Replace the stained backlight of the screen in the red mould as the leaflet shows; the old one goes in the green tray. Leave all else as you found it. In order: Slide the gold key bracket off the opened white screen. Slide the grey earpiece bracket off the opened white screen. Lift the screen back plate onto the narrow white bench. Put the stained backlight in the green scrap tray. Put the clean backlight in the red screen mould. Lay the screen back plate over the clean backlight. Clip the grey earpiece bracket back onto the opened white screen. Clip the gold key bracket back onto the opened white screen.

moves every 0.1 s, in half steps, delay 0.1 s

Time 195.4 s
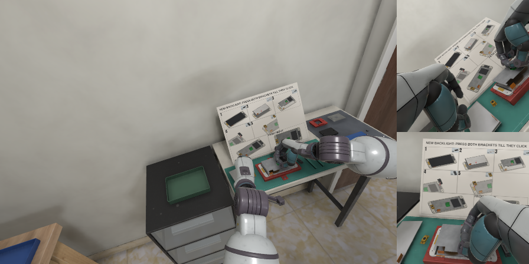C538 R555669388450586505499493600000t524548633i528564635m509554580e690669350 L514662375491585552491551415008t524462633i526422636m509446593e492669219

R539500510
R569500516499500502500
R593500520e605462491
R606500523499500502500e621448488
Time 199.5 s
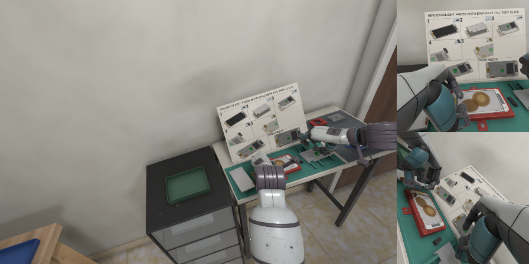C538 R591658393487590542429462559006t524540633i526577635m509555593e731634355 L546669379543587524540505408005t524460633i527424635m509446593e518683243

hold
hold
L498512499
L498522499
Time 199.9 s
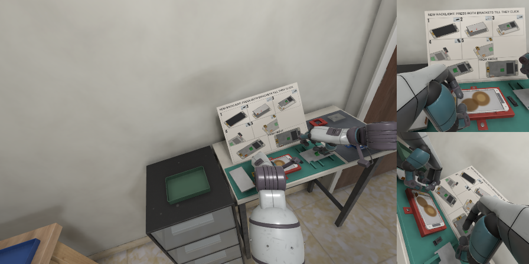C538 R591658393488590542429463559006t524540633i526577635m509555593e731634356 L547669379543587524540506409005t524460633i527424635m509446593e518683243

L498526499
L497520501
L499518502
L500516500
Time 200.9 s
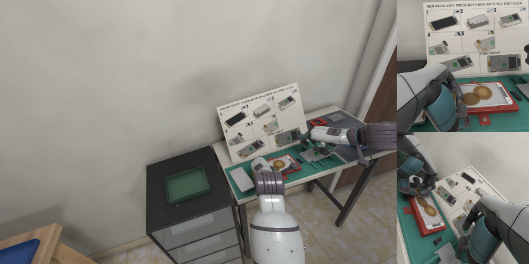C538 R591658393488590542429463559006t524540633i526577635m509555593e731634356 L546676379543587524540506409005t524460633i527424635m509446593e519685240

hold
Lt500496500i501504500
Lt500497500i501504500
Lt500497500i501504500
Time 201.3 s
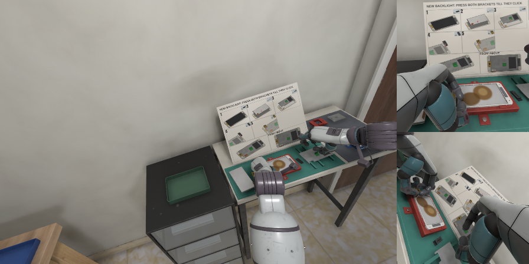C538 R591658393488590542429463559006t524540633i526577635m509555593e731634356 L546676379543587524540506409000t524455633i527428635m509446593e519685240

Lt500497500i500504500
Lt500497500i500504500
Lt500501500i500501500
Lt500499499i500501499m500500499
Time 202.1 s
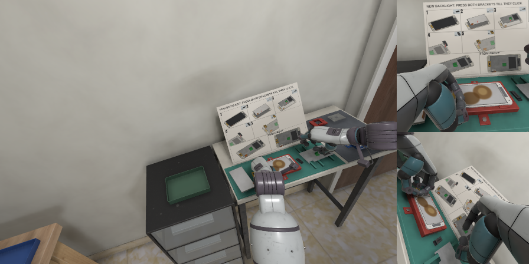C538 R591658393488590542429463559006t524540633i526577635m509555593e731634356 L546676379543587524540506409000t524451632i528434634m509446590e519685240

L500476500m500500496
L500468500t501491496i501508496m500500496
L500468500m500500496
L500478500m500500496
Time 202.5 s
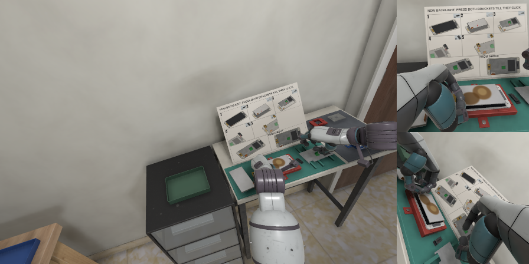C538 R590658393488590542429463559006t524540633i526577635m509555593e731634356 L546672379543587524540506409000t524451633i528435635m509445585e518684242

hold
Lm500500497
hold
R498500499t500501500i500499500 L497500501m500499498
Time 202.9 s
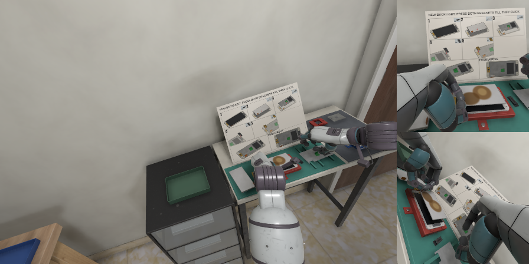C538 R590658393488590542429463559006t524540633i526577635m509555593e731634356 L546669379543587524540506409000t524451633i528435635m509445580e518683243

R491502497498496499500t500502499i500498499m500500499 L484496498503502499500
R477504494496490499500t500501500i500499500m499500500 L462490493503504497500
R460506488494484498500 L436488490502504494500
R447508483492480497500 L415486489502504494500
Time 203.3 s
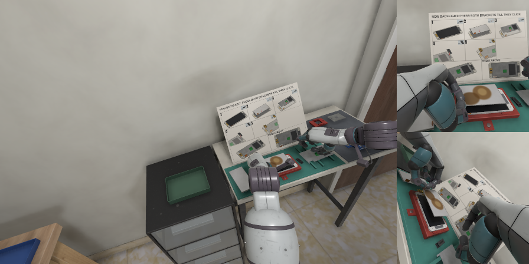C538 R587658392486591540426464557004t524541633i527576635m508555593e730635356 L541668378545586525538506408000t524451633i528435635m509444579e516682241

R438510482491476495500 L402492488501504496500
R435510481489474494500 L396496488
R435510481489474496500 L393498490501500498500
R433510478489474496500e448506528 L393498490
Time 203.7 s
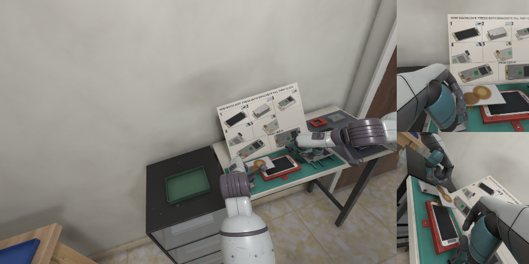C538 R574660387484594531415471545004t524541633i526576635m508555593e720638361 L520666375547585524537506407000t524451633i528435635m509444579e506678237

R433510478489474496500e445504529 L393500490
R433510480489474496500 L393498490
R433512480487472495500 L393500491
R433510480489472496500 L394500494
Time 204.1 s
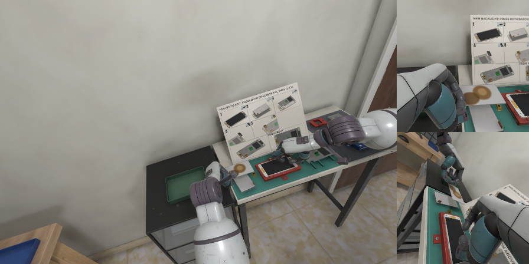C538 R560663382483596520407477529004t524541633i526576635m508555593e708640367 L497666373547585524537506407000t524451633i528435635m509444579e498672233

R433512480489474496500 L393502496
R433512480489474496500 L394500500
R433510478489474496500 L394502505
R433510480489474496500 L394502511
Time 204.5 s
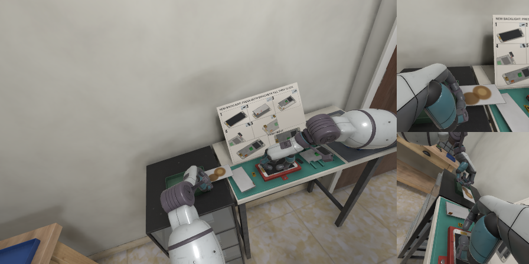C538 R545666377484598509402483512004t524541633i526576635m508555593e693641371 L474667373548585524537506407000t524451633i528435635m509444579e491666234

R433512480489474496500 L395504516
R433512480489474496500e424496515 L396504518
R437512480489476496500 L402504518
R444508484491480497500 L409504516
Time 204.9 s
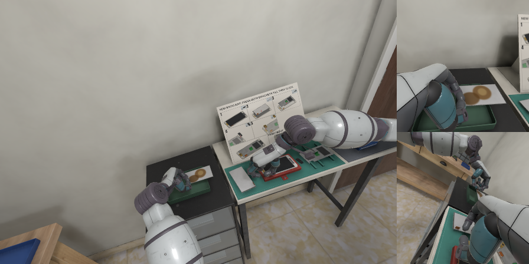C538 R531668372487599498401487494004t524541633i526576635m508555593e677641375 L452668376548584524536506407000t524451633i528435635m509444579e486657241

R458506487492484497500 L431504514
R474504491496490499500 L456502510
R489500496497494501500 L479500505
R498498499 L493498502501500503500
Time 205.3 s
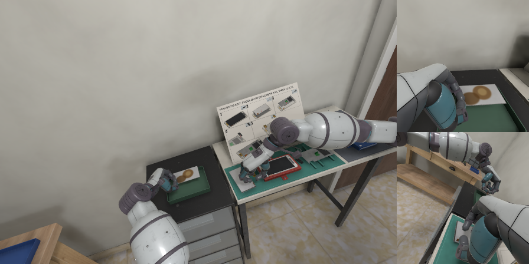C538 R523670369489599493402488484004t524541633i526576635m508555593e665641376 L438668378548584524536506407000t524451633i528435635m509444579e483650249

hold
hold
R499508502500502500500 L501512504
R501518503501502498500 L500526511500502500500
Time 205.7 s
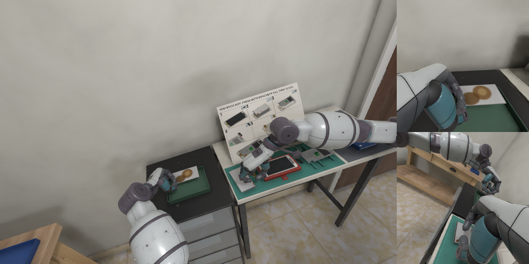C538 R523669369488599492402487484004t524541633i526576635m508555593e665641376 L438668379547585524536507407000t524451633i528435635m509444579e482649250

R501522503 L502536511
R501520503502502501500 L502538507500502500500
R500518500 L502540501
R500516500 L501536498
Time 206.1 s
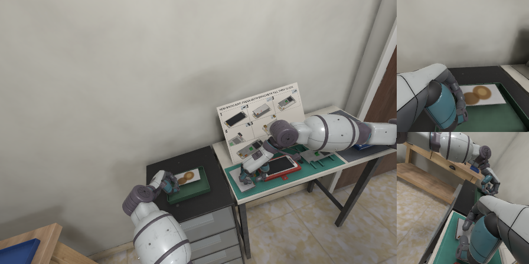C538 R523674370489599493402488485004t524541633i526576635m508555593e665643375 L438676380548585523535506406000t524451633i528435635m509444579e484650252

R500512500 L498528499
R500512500 L498520499
L500510500
hold
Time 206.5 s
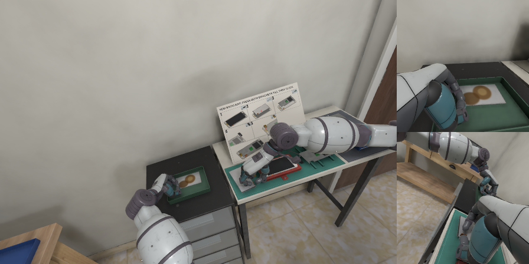C538 R523676370489599493402488485004t524541633i526576635m508555593e665644374 L438681380548585524535506406000t524451633i528435635m509444579e485652252

R500500500
hold
Rt500501500i500498500 Lt501493497i501506497
Rt500504500i501495500 Lt500498499i500502499
Lt500501500i500499500
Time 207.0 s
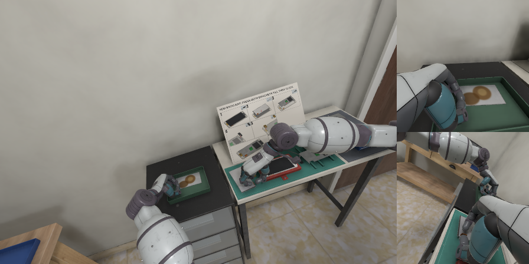C538 R523677370489599493402488485003t524541633i527575635m508555593e665644374 L438681380548585524535506406000t524451633i528434635m509444579e485652252

Rt500504500i501495500
Rt500503500i500495500 Lt500502500i500499500
R500500500t500503500i500495500 Li500498500
Rt500503500i500496500 Lt500504500i499496500
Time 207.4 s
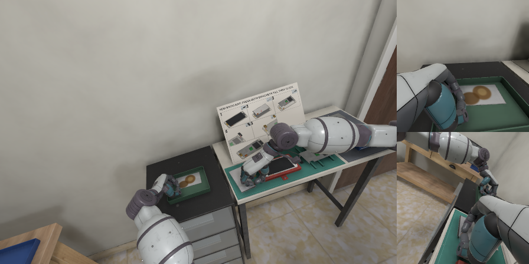C538 R523677370489599493402488485000t524546633i527568636m508555593e665644374 L438681380548585523535506406000t524452633i528433635m509444579e485652252

Rt500504500 Lt500507500i499491500m500501504
Rt500504500 L500500500t500506500i499493500m500501508
Rt500499500 Lm500502509
Rt500502498i501495497m501500498 Lt500501500m500500508
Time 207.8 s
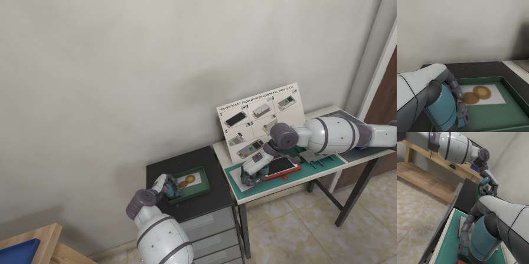C538 R523677370489599493402488485000t524549633i528566636m508555593e666644374 L438682380548585523535506406003t524458633i527425635m509446585e485652252

Rt501505496i502492495m501499496 Lm500500506
Rt501508496i502491495
Rt501508496m500500496
Rm500500496
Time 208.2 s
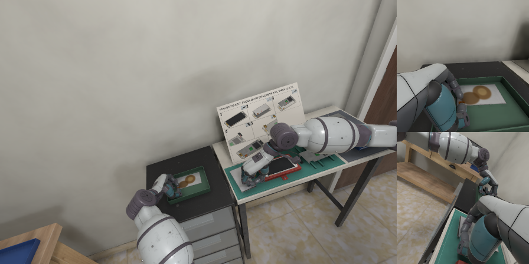C538 R523677370489599493402488485000t524549633i528564635m509554590e666644374 L438682380548585523535506406003t524459633i527425635m509446592e485652252

Rt501509496m500500496 L500494500m500500501
R500498500m500500496 L500486500
R500488500m500500496 L500476500
R500476500 L500468500
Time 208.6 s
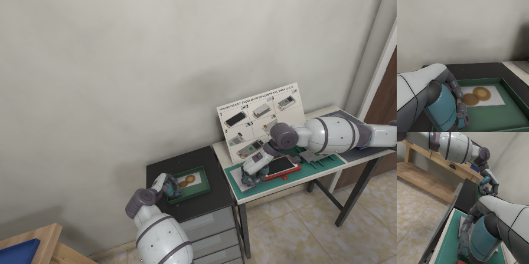C538 R523676370489599493402488485000t525549633i529564635m509554584e666644374 L438680380548585523535506406003t524459633i527425635m509446593e485652252

R502464501500504500500i501491495m500500496 L502460501
R506458500500512500500 L504458499501502503500
R512472502501522498500 L516460497502502505500
R516488502503530499500m500502498 L527464495505504510500
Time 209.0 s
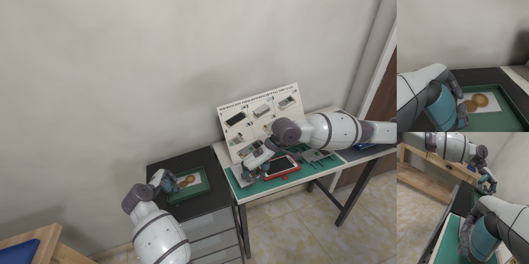C538 R524669370488599494401488491000t524549633i528564636m509554580e666642375 L439671380547585524534507406003t524459633i527425635m509446593e484650251

R519498500502534501500e527506495 L537476492508504513500
R519498500502536501500 L541486491509504516500
R518498502502536501500 L543494492509506516500
R518500502503536499500 L543498492509506516500
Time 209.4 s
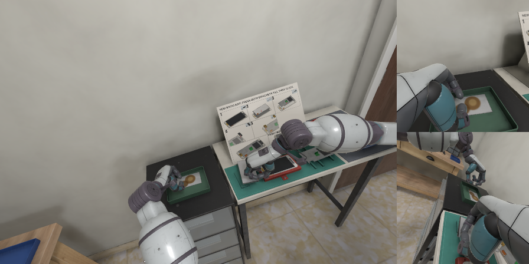C538 R528668370487599498402488516000t524549633i528564636m509556578e671643374 L447667379538588527530516406003t524459633i527425635m509446593e485654245

R518500502503536499500 L543500492509506516500
R516498502502536501500 L543500492509506516500
R516500502504536501500 L543498492509506516500
R518500504504536499500 L543498492509506516500
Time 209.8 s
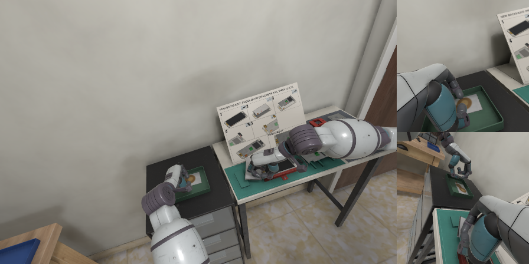C538 R532668371487599502410487542000t524549633i528564636m509556578e673647372 L455666377527591532524526406003t524459633i527425635m509446593e487660238

R518500504503536499500 L543500492509506516500e508518465
R516500503503536499500 L544502490509506516500
R516502503503536499500e484514492 L541500491509506516500
R515502505503536497500 L543500492509506516500
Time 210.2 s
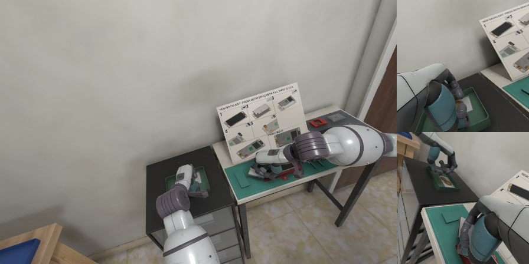C538 R535668373487599506424486564000t524549633i528564636m509556578e672652369 L464666375517591537516535408003t524459633i527425635m509446593e490664231

R517502506503536497500 L543500492509504516500
R517502506503536499500 L543500492509504516500
R516502508503536499500 L543500492509506516500
R514504507503536497500 L543500492509506516500
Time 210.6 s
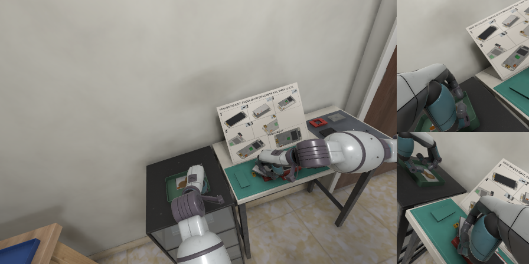C538 R539668374489599510444486582000t524549633i528564636m509556578e669655366 L473666374507590543509543410003t524459633i527425635m509446593e493669225

R514504507503536497500 L543502492509506516500
R514504507503536497500e469510491 L541500491509506516500
R516504510503536497500e469508493 L541500491509506516500
R514504509503536497500e467510492 L539500491509504516500
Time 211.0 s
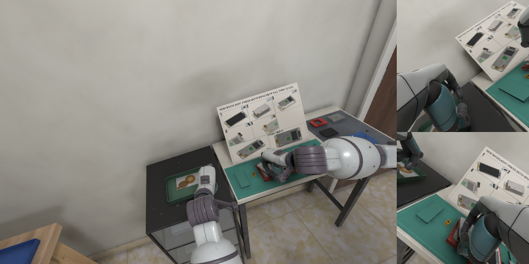C538 R543668377493599514468485593000t524549633i528564636m509556578e663659364 L481665372498587549499549413003t524459633i527425635m509446593e496672220

R514506507503534497500e467512490 L534502493508504513500
R513504507503530499500e470510489 L527500495507504511500
R509512505501520498500e482508491 L518500496504502508500
R504518501501510496500 L513502498502502505500
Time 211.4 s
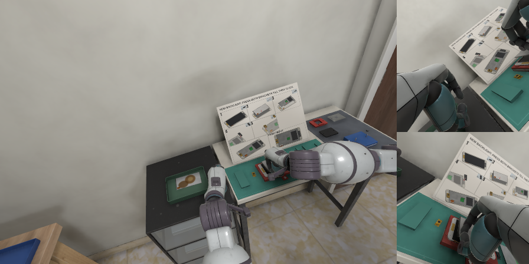C538 R546669379496599516490484598000t524549633i528564636m509556578e658661362 L488666371491584554492553416003t524459633i527425635m509446593e499675216

R502514501501504498500
R500506500501502498500
hold
hold
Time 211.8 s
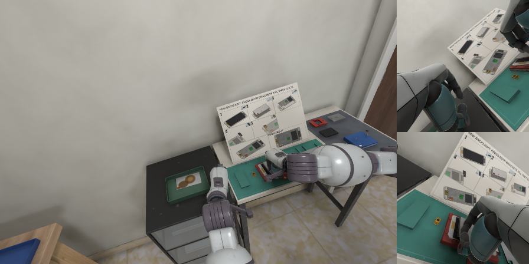C538 R546671379497599517493483598000t524549633i528564636m509556578e656662361 L489666371490583555490554416003t524459633i527425635m509446593e500676215

R497502501503498499500
R496506501505498498500
R496508501505498498500
R496510501503498497500
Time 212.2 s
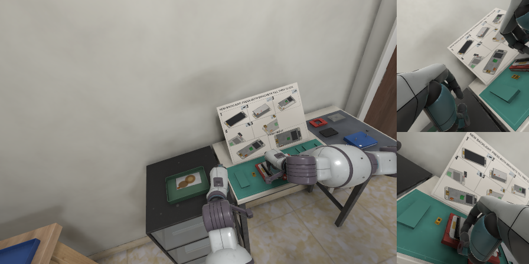C538 R546672379498598518492482598000t524549633i528564636m509556578e656662361 L489666371490583554490554416003t524459633i527425635m509446593e500676215

R497510501
R500508500
R498504499499500502500
R496502499
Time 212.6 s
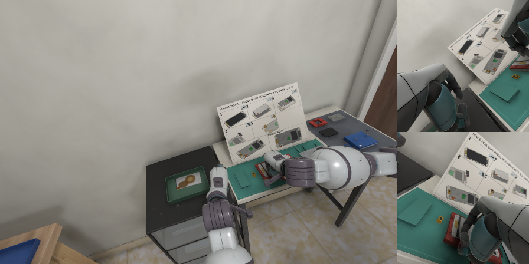C538 R545674379499598520491480598000t524549633i528564636m509556578e656662360 L489666371490583554490554416003t524459633i527425635m509446593e500676215

R494502498499500502500
R494502498499500502500 L500500500
R497502497499500502500t503509495i502492495
R499502496497500501500
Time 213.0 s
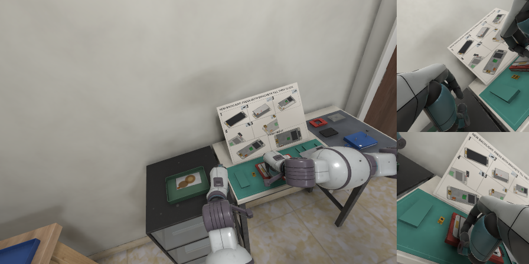C538 R544674379498598519492481598000t524549633i528565636m509556578e656663360 L489666371490583554490554416003t524459633i527425635m509446593e500676215

R500502494496500501500
R498502493496502501500
R498502495494502500500
R498502499494500498500
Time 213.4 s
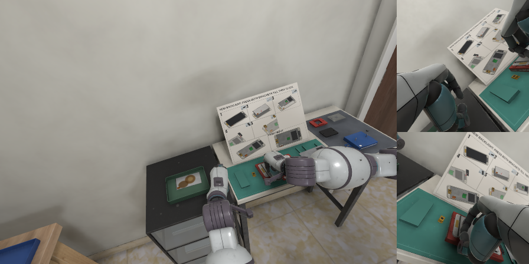C538 R545674378497599516493483598000t525549633i529565636m509556578e656663359 L489666371490583554490554416003t524459633i527425635m509446593e500676215

hold
hold
hold
Rt501504498i500495498
Rt499500500i500499500
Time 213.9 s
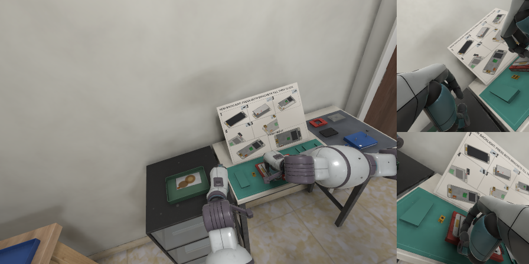C538 R545674378498599515493485599000t525549633i529565636m509556578e655663359 L489666371490583554490554416003t524459633i527425635m509446593e500676215

Rt500499500i500501500
hold
Rt501498500i500501500
Ri500501500
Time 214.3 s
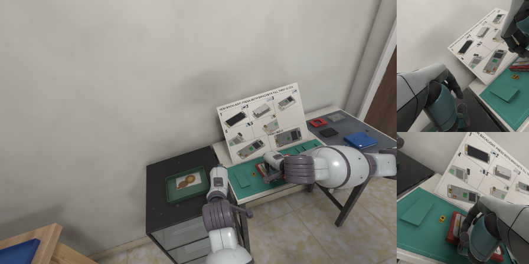C538 R544674378498599514493485599000t524549633i529566636m509556578e655663359 L489666371490583554490554416003t524459633i527425635m509446593e500676215

Rt500495500i500506500m500500501
Rt500492500i499511499m500499506
Rt499494500i498509499m500499507
Ri498504500m500500507
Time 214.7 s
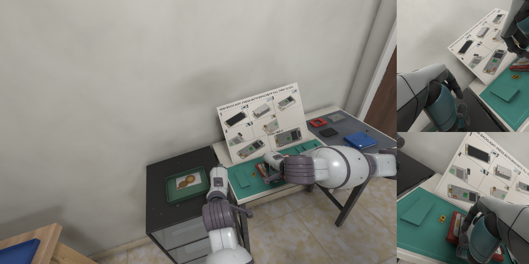C538 R544674378498599514493485599002t525542633i528574635m509555582e655663359 L489666371490583554490554416003t524459633i527425635m509446593e500676215

Rt500500501m500500507
Rm500500507
R500490500t500501500m500499506
R500472500
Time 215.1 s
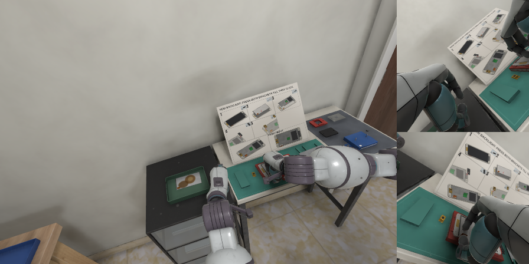C538 R545674378498599514493485599004t524541634i527576636m509555591e655663359 L489666371490583554490554416003t524459633i527425635m509446593e500676215

R521464507498500506500e519486513
R557470520497500514500e571492508
R590484534494500521500e620502498
R607498538495500526500e650504485
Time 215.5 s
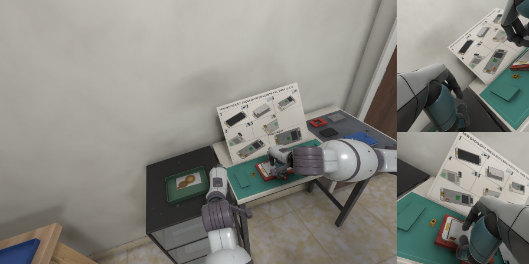C538 R552668380492599513493486599003t524541633i527576636m509554593e661662361 L489666371490583555491554416003t524459633i527425635m509446593e500676215

R611508540494502528500e664496476
R611508540494502528500e669484467
R611508540495500526500e670470459
R611508540495500526500e670454452
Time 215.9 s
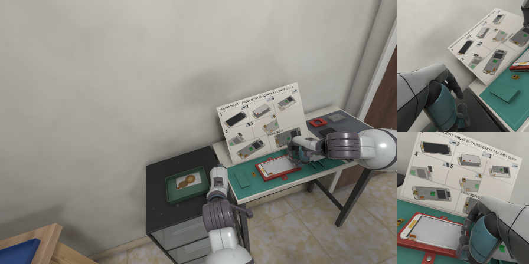C538 R574669389472596509496489599003t524541633i527576636m509554593e694661357 L489666371490583555490554416003t524459633i527425635m509446593e500676215

R609508539494502528500e664438450
R605510538495502526500e656424449
R587508531496500522500
R562502522498500516500
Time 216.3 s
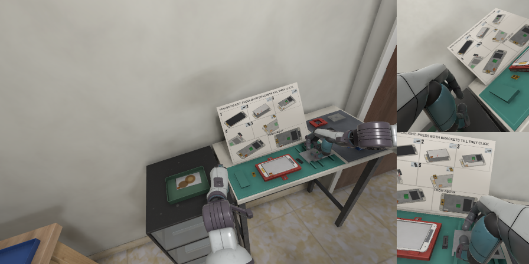C538 R596670397456589506498493600003t524541633i527576636m509554593e729648347 L489666371490583555490554416003t524459633i527425635m509446593e500676215

R536504513499500510500
R515502505
hold
hold
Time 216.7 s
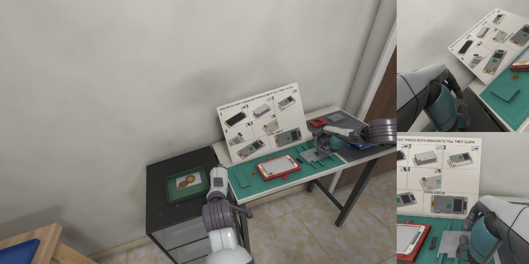C538 R602670399450586505498494600003t524541633i527576636m509554593e742639342 L489666371490583555491554416003t524459633i527425635m509446593e500676215

hold
R502512501500498500500t500499500
R504524501500494500500
R503528503503492499500
R501524503
